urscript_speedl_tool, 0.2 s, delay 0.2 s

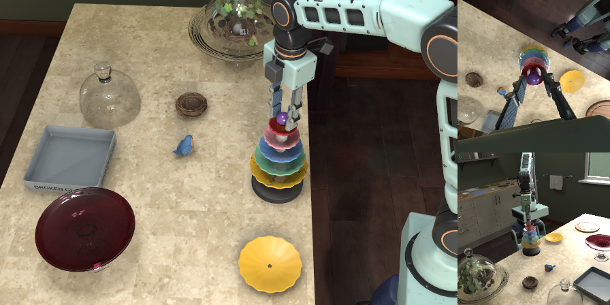R 117 895 861, 0 100 0, 61 0 -79, 39. Base. Camera 1143, 0 77 64, 100 0 0

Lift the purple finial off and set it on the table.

speedl(in_tool([0.000, 0.000, 0.000, 0.00, 0.00, 2.25]), a=5)
rq_move(183)
set_base([0.000, 0.000, 0.00])
